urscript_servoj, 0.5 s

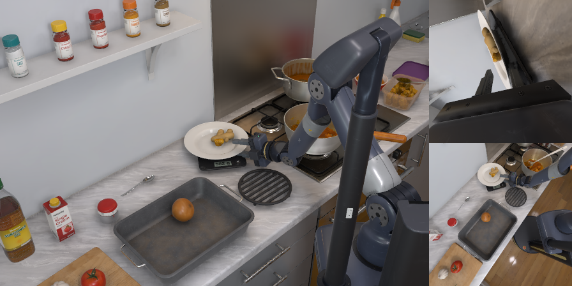R joints -36 53 100 153 49 -77, 496 419 52, 51 81 -28, -16 -24 -96, 36. Torso joints 534. Camera -913 396 1097, 81 6 -59, 6 -100 -3
servoj([-0.6365, 0.9319, 1.7421, 2.6635, 0.8566, -1.3475])
rq_move(170)
set_torso([0.534])

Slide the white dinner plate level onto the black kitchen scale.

servoj([-0.5932, 0.7325, 1.9023, 2.5429, 0.7029, -1.2686])
